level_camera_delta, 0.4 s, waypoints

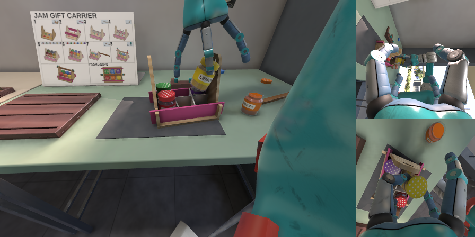R 70 70 285, 25 97 -4, -14 0 -99, 34, tips 0 -24 123, 76 0 122, 0 24 122, -75 0 122. L -222 -31 133, 51 1 86, -61 -70 37, 91, tips 0 53 123, 52 0 123, 0 -52 123, -53 0 123. Base. Head -49 38. Camera 185, 0 61 79, 100 0 0

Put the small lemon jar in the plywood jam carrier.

R487443549500500500485t500513494i500500500m500480490r500500500 L500500500t500501500i500500500m500500500r500500500 B500500500
